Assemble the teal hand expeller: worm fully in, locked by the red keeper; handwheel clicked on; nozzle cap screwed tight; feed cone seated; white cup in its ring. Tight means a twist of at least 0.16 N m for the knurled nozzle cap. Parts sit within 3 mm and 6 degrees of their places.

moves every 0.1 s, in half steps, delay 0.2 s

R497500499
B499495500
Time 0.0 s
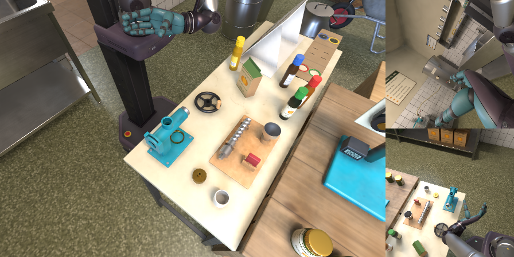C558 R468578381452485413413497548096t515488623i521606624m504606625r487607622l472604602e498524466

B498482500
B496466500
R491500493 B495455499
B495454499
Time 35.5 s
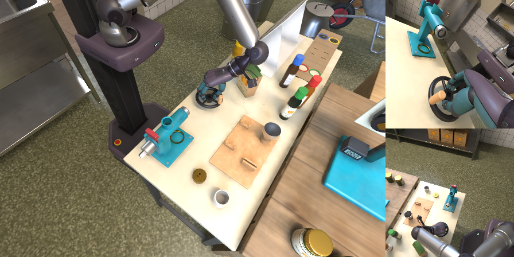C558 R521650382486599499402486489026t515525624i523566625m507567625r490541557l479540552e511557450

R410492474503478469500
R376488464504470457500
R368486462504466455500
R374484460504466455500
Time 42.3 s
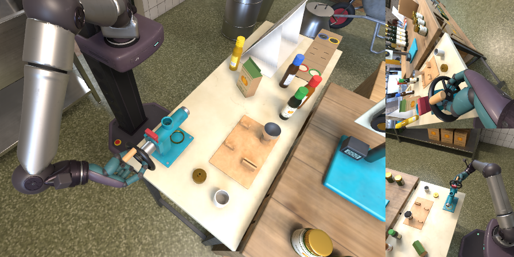C558 R466630307566511574550567445027t514526624i524567625m506568625r490543556l478542551e432554353

Rt501507498i500497499m500496499
R504498509t500499500i500501500m500501500
R501498504t500497500i500503500m499503500
Rt500496500i500504500m499504500
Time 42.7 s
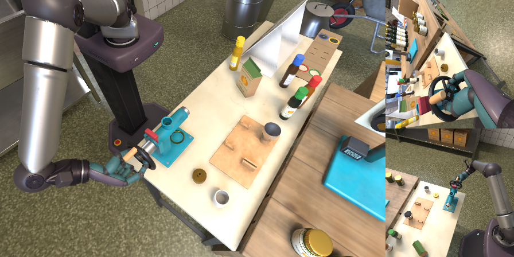C558 R466630308566511574550567445030t514524624i523569625m507570625r490543556l478542551e432553353

hold
Rm500501500
Ri500499500m500501500
hold
hold
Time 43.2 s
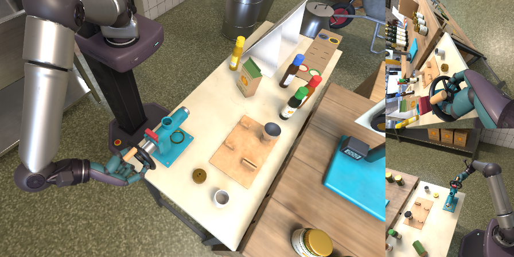C558 R466630308566511574550567445035t514521624i524571625m506572625r490543556l478542551e432553353

R486498486
R475500469498498501500t500493500i500507500m500509500r500499502l500499501
R466508453490492502500t500488500i500512500m500512500r500498506l501497503
R473518448479484502500r500499504l501498505
R488526453467472503500t501495500r500499503
R501530459458464502500t501498501r500499505l500500502
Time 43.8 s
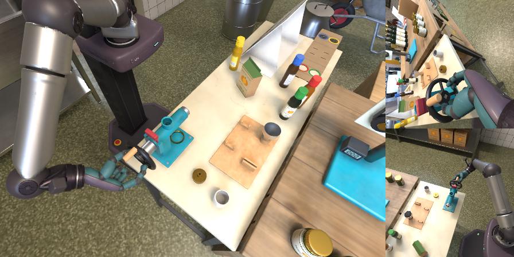C558 R462632301563515576552565444056t514511624i524581625m506583625r490541560l479539554e430560350

R514526466454458503500l500500502
R525522471451458502500i500501501r500500504
R536516477449458503500l501500502
R546512479449458503500
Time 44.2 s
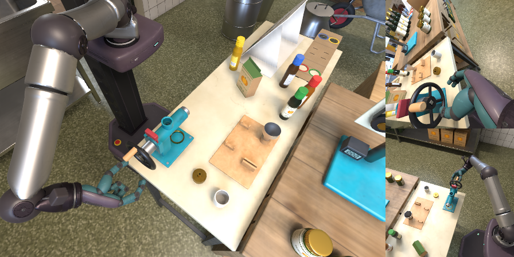C558 R462638295545536582564551442059t515509625i524583625m506584625r490540565l478539557e431569347

R555508480450458505500l500500502
R566504482450456505500e560500504
R576502487450456505500l500500501
R587498491449456503500
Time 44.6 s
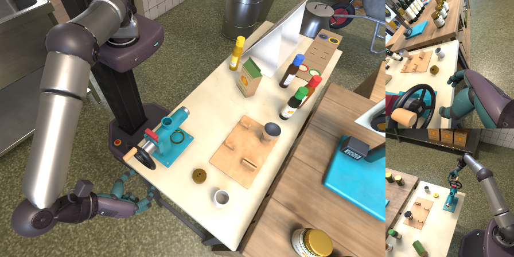C558 R469641291526558577576538447060t515509625i524584626m506584625r490540566l479539559e439570347

R592498499449458503500
R595496507449458503500
R595494522449458503500
R595494533449458503500
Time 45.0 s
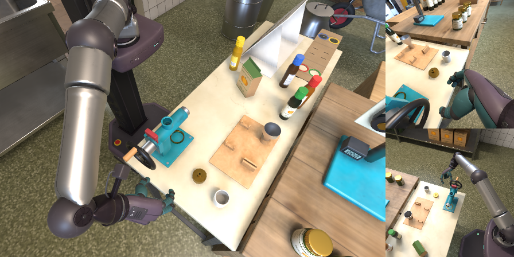C558 R485642289504581558589524460060t515509625i524584626m506584625r490540566l478539559e450565350

R590498548450458505500
R587504560450456505500
R583512572450456505500
R576518575452458504500e549430569
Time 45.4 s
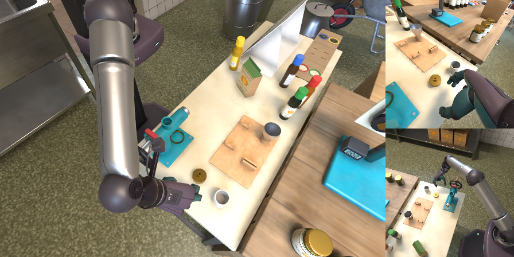C558 R498642293492593535595518475060t515509625i524584626m506584625r490540566l478539559e461553359

R551514557467472503500
R526506533
R506500510494496500500
hold
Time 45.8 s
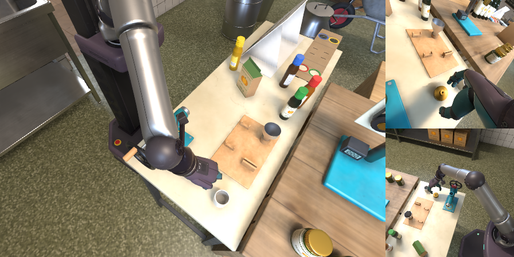C558 R510645303485598509598516493060t515509625i524584626m506584625r490540566l478539559e467543368

hold
hold
R498518501502500499500
R499536498
R499550498
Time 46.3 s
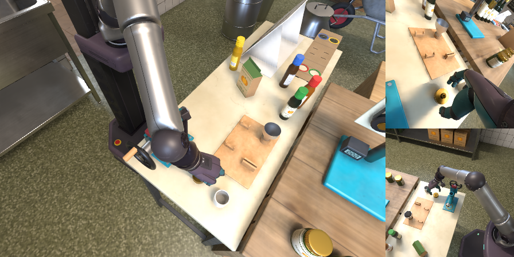C558 R510646303485599507599516493060t515509625i524584626m506584625r490540566l478539559e468543368

R499548498t500505500i500495500m501494501
R498542501t500511500i500489500m501488501
R498532501t500511500i500489500
R499520503t500507499i500497499m500497499
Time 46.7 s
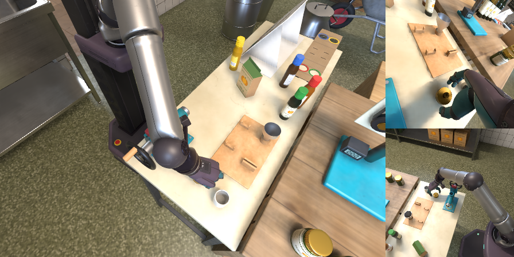C558 R510654303485598508599516494049t515514625i524579626m507578626r490540566l478539559e468548365

Rt501517496i499494498m499494497r500500497l501501498
Rt502529492i499489497m499489496
Rt502531491i499487497m499487496r500500497l501500497
Rt502531491i498485497m500486496r500500497l500500498
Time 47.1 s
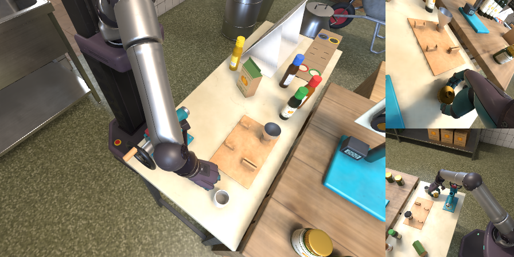C558 R510656303485599508599516493041t516518624i524575625m506574624r490540564l479540558e468549364

Ri498485497l500500498
Rr500500497l500500498
R501502502t501530492i499486498m500487497l500501498
R501488502t501528493i499487498m500488497r500501497l500501498
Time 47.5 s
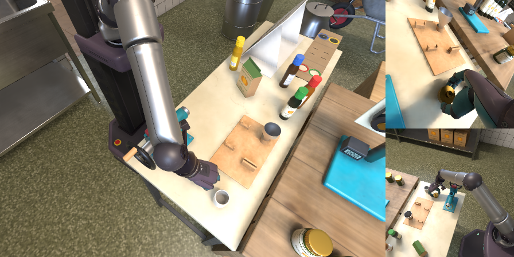C558 R510656303485599508599516493041t516518624i524574625m506574624r490540561l479540555e468549364

R501474502t501527494i498488498m500489498l500501498
R499462503t500523495i498489498m500490498r500501498l500501498
R497460503t501518496i499490498m500490498r500501498l500501498
R497466503t501512497i499493499m500492498
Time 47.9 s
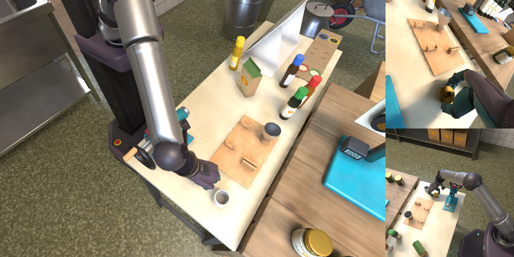C558 R510653303485598508599516493033t515524624i524572625m506572625r490541558l478541552e468547365

R499478503t501509498i499495499m500494498r499501499
Rt501506499i499497499m500496499r499501499
Rt501504499m500497499r500501500
Rt501503500i500498500m500498500r500500502l501499502
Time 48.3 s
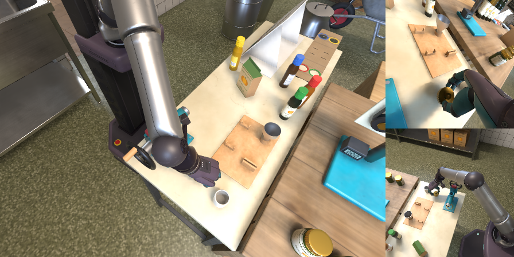C558 R510649303485599508599516493034t515523624i524571625m506571625r490542556l478542551e467545367

Rt500502500i500499500m500499500r500499503l501499503
R498502501t500501500r500499504l501499503
R498510501r500499504l500499503
R499520503t500498500i500501500m500501500r500500504l500499504
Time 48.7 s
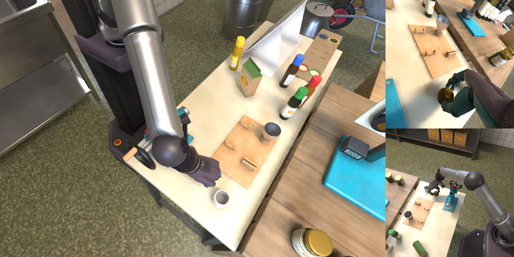C558 R510649303485599508599516493033t515523624i524571625m506571625r490542559l479541553e467545367

R501524502r500500504l500500503
R501522502t500499500r500500502l500500502
R498518501r500500502l500500502
R499514503
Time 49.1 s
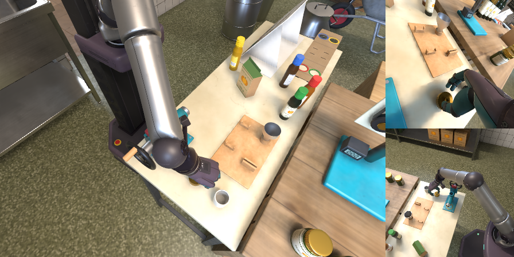C558 R510652303485598508599516493035t515522624i524571625m506571625r490541564l478540557e468547365

R499508503
Rt500488500i500512500m500512500r500499501l501499501
Rt500486500
Rt500484500i500509500
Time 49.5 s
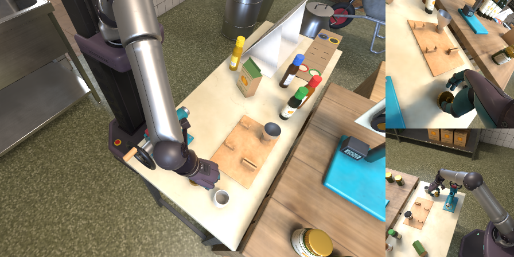C558 R510654303485599508599516493036t515521624i524572625m506572625r490541565l478540559e468548365

Rt501489499m500503500
Rt500499500
Rt500504500
hold
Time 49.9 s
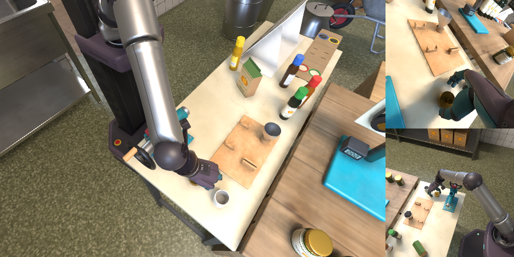C558 R510655303485599508599516493063t515505624i524583625m506583625r490540566l479539560e468548365

hold
hold
R491500499e504504499
R483502496499498498500
R483508496497498493500
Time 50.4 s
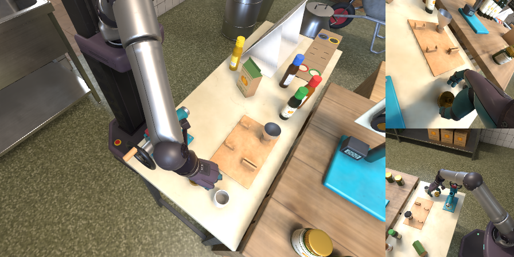C558 R510655303485599508599516493059t515509624i524583625m506583625r490540566l479539560e468548365

R488510498494498485500t500506500i500494500m500494500
R494510502494500485500t500503500i500498500m500499500
R494506502496500489500t501513499i500494500m500494499r500500498l500500498
R499504503t501524497i499489499m500490498r500500497l500500497
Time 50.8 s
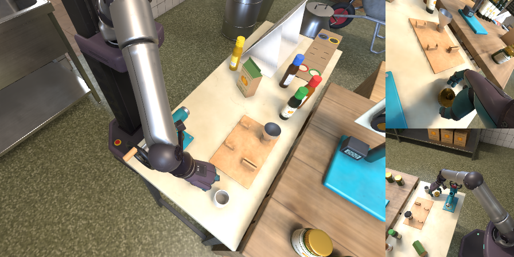C558 R508656302490599506599511494054t515512624i524580625m506581625r490540566l479539560e464548363

Rt502531493i499485498m500486496r500500497l501500497
Rr500500497l501501497
Rt502529492i499484497m499484496r500500497
Rt502528492m499483496r500500497l500500498
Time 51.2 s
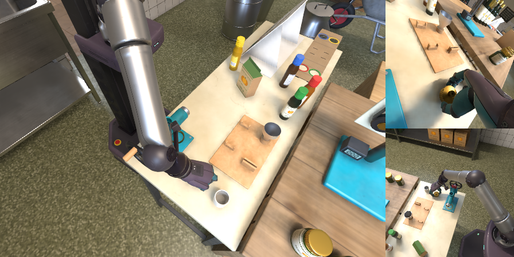C558 R508657302493600505600507494040t516521624i524575625m506577624r490540562l479539556e463548362

R499498503i498485497r500500497l500500498
R498486501t502528492i498487497m500485496l500500498
R498472501t502525493i498489498m500487497r500501497l500501498
R499458503t501518496i499493499m501490498l500501498
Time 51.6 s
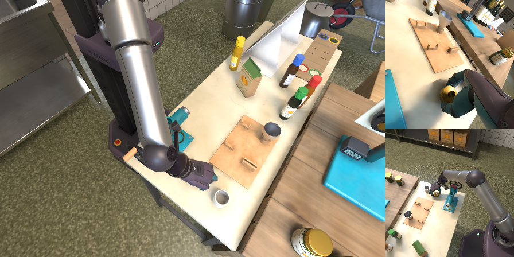C558 R508657302493600505600507494039t516520624i524574625m505576625r490540559l479540554e463548363

R499454503t500514497i499494499m501492498
R499464503r500501499l500501499
Rt500516497i499492499m500490498
Rt501519496i499491498m500489497r499502499
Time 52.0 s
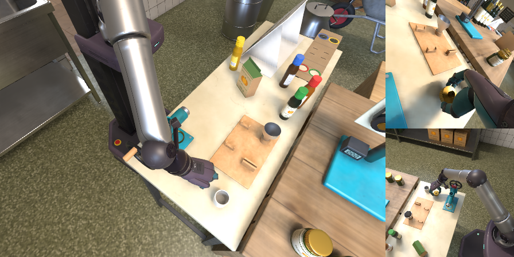C558 R508651302493600505600507494040t516520624i524575625m506576625r490541557l478541552e462544365

Rt501522495i499490498m500488497
hold
Rt502521495
R501494513495496509500i498491498
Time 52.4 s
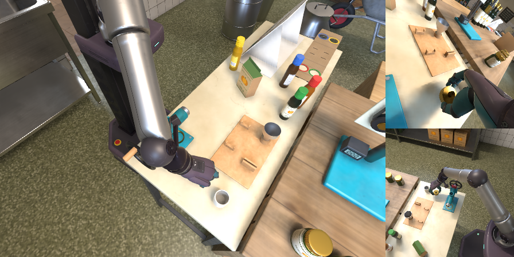C558 R508650302493600505600507494040t515520624i524574625m506576625r490543556l478541551e462544365

R507486534487488522500
R515480552482480535500
R518476566480476542500
R517476569477476546500
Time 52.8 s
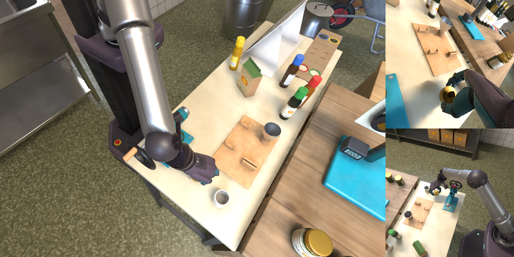C558 R509648307480598497598520501040t516520624i524574625m506576625r490543556l478541551e467540370

R518476571477476546500
R518478571477476546500e579478600
R520478572477476546500
R519478574477476546500
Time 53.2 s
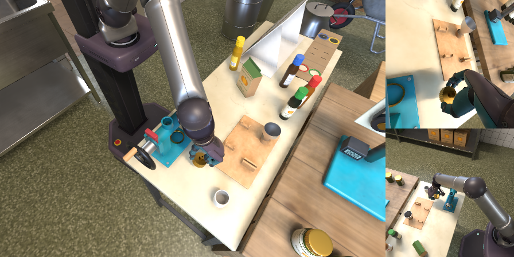C558 R511644318457588480588546510040t516520624i524574625m506576625r490543556l478541551e479534385

R519478574477476546500
R515476576477476546500
R513478576477476546500
R509478576477476546500
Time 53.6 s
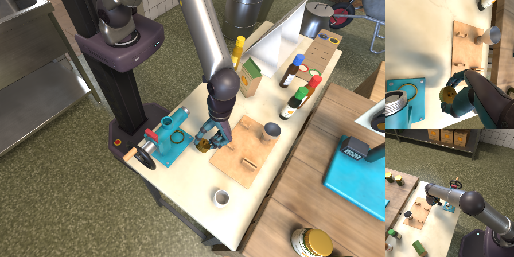C558 R514640329441573465574566513040t516520624i524574625m506576625r490543556l478541551e490533403

R504478574477476546500
R498478570478476548500
R494480565478476548500
R486484562478476548500
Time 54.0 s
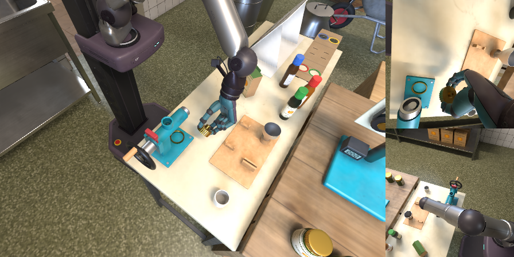C558 R514636340431550447552585512040t516520624i524574625m506576625r490543556l478541551e497534421

R479486556477476546500e531534598
R469488551477476546500
R460490544477476546500
R448492538477476546500
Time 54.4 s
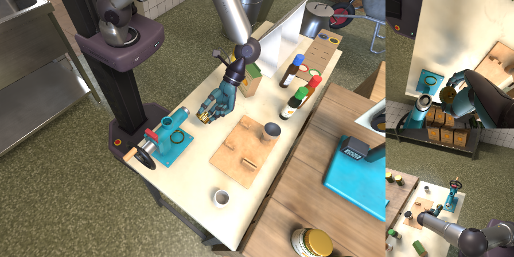C558 R511632351431519431522597505040t516520624i524574625m506576625r490543556l478541551e502539437

R437494532477476546500t501522494i499490498m500488496
R442494523481480538500
R462496513
hold
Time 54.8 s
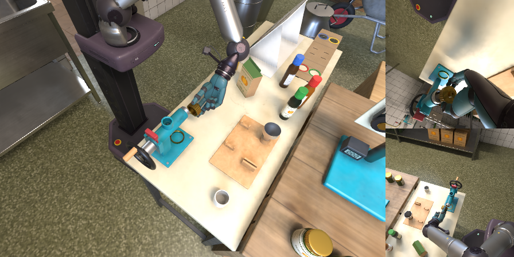C558 R503630355438495422499600495040t516521624i524574625m506577625r490543556l478541551e504546451

Rt501522494i498489498m499486496
hold
Rm500486496
hold
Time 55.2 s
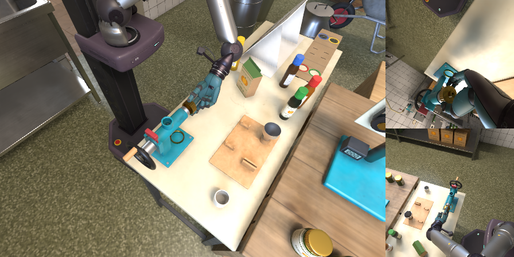C558 R501630356440491421495600493040t516521624i524575625m506577625r490543556l478541551e505547453

hold
R495500498
hold
R493500499
R495500498
hold
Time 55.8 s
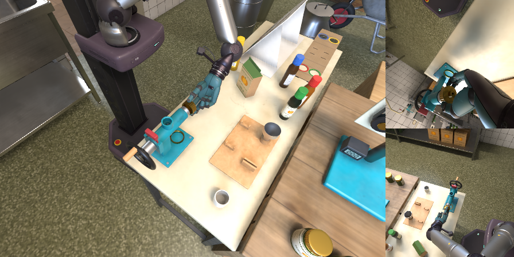C558 R501630356440491421495600493040t516521624i524575625m506577625r490543556l478541551e505547453

hold
R499496496502500499500
R498492494506500498500
R494492491
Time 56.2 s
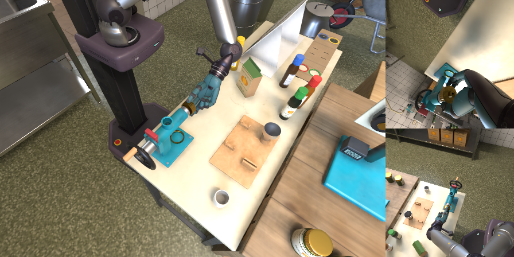C558 R501630355440491421495600493040t516521624i524575625m506577625r490543556l478541551e505547453

R491496489
R488498487
R488498487
R488498487
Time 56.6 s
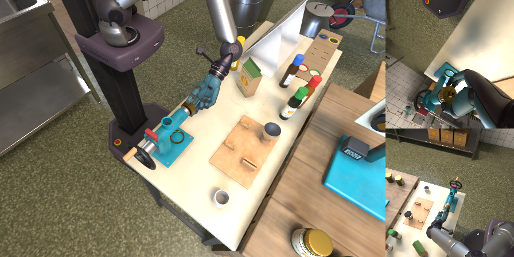C558 R500630354440494420496600495040t516521624i524575625m506577625r490543556l478541551e504545451

R488498487
hold
R495498493
R496498495
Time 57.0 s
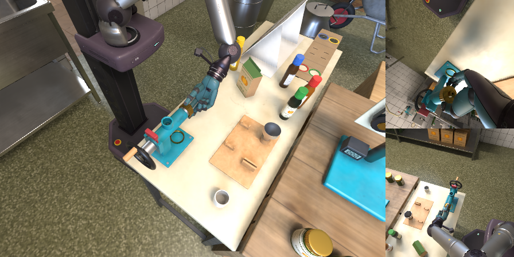C558 R498630352440494421496600495040t516521624i524575625m506577625r490543556l478541551e504545450

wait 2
Rt499523494
Re496490484
Re493482473
R496498495483500479500
R496502495455500443500
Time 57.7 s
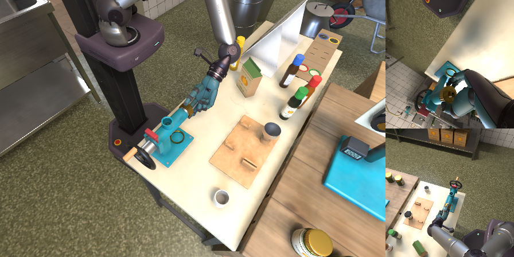C558 R498630352440494420496600495040t516521624i524575625m506576625r490543556l478541551e504544448

R496502495433500413500
R496504495423500399500
R496502495423500399500
R498500494426498401500t502523495i499491499
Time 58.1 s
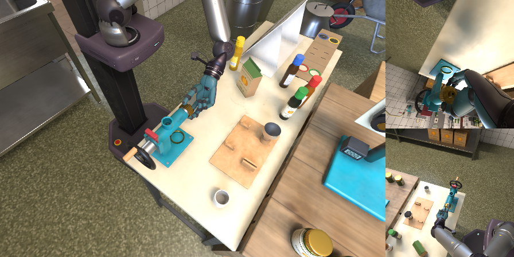C558 R498630352437494422528591470040t515520624i524574625m506576625r490543556l478541551e503551464

R500498494427498404500e469742637
R500498494427498404500e453742603
R498498494427498404500t504521495i498492498m500488497
R498498494433498415500m500489497
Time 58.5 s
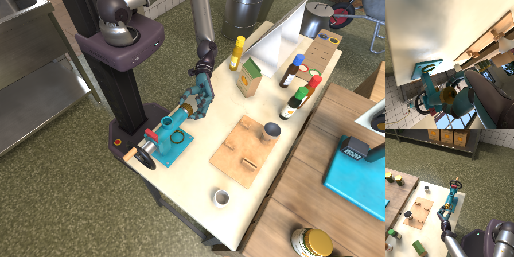C558 R499631352434498425570535438040t514520624i524573625m506576625r490543556l478541551e500589488

R496498495456498444500t503520496i499493499e448646516
R497498497478498472500t503523495i499491499m500488497
Rt503524494i499490498m500487496
hold
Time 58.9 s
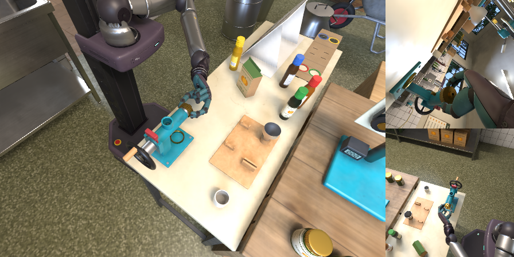C558 R499631352435501424575488435040t515520624i524574625m507576625r490543556l478541551e491616493

hold
R495500498t502520495i498492498m499489497
R495500498501502502500t501509499i499497500m500496499
Rt500499500i500501500m500501500
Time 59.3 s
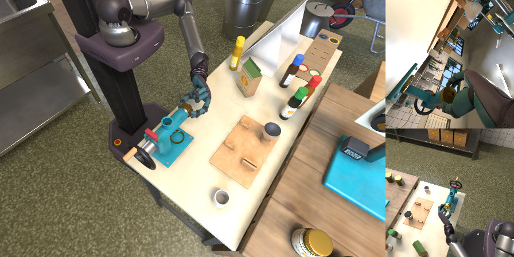C558 R499631352435501424575487436040t515520624i524573625m507576625r490543556l478541551e490617493

R495500498505502507500t500497500i500502500m501503500
R495500498525502529500t500496500i500504500m500504500
R495498498547506557500t500492500i500508500m500507500r500499504l500499502e556346478
R497496499564508580500t500494500i500506500m500505500l501498505e567292452
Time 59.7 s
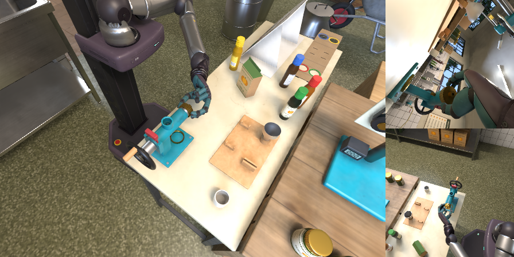C558 R499631351434500425575499434048t515516624i524577625m507580625r490543556l478541551e492613493

R497498499571510590500m500501500r501497504l500499504
R499498498575510595500r500499505e549264381
R499496496574510598500r500499505l500500502
R500496496573510600500r500501503
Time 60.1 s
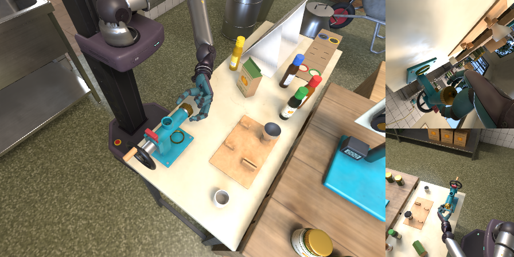C558 R498631352431495428559554440056t515511624i524582625m507583625r490540561l478540556e503576481

R501496497573508600500r500500502
R499496498571508601500l500500502
R498498501568506600500r500500501
R498500501552506576500r500500501e517490396
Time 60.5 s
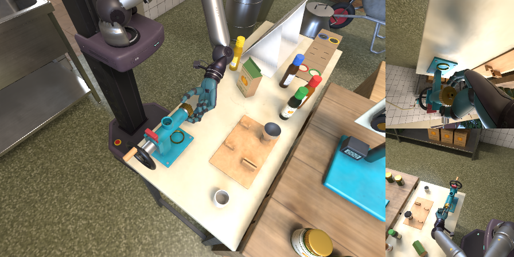C558 R499631351433485428510595471056t515511624i524582625m507582625r490540565l478540558e507552454

R498502501531504544500l501500501e505484416
Re492472428
Re485466431
Re481468432
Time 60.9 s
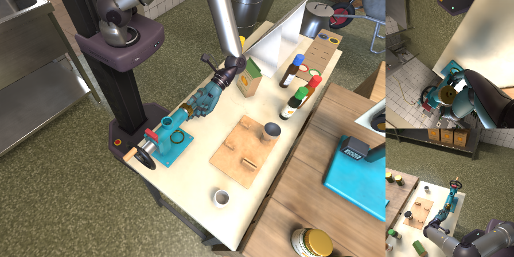C558 R499630351437479425476597493056t515511624i524582625m507582625r490540566l479540559e508549438

R497500499505500507500t500508500i500493500m500493500l500499500e483476431
R496500500524500538500t500504500i500498500m500499500e501506433
R496500500540500562500t500514499i499493500m500494500r500500498l500500499
R496502500536500557500t500504500i500495500r500500499l500500501
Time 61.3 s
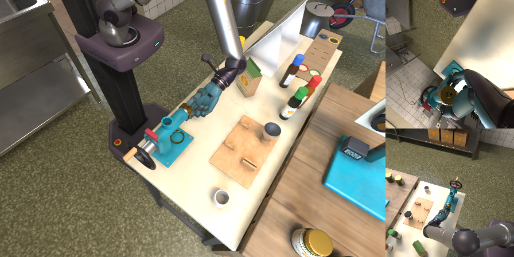C558 R499630351440478423465594500048t515516624i524579625m507579625r490540566l479539559e506544427

Rt499498500r500500501l500500501
Rt499506500r500500501
R497498499495500493500t500520496i499492498m499494498r500500498l501500498
R499498498469500461500t502532492i498487498m499489497r500500497
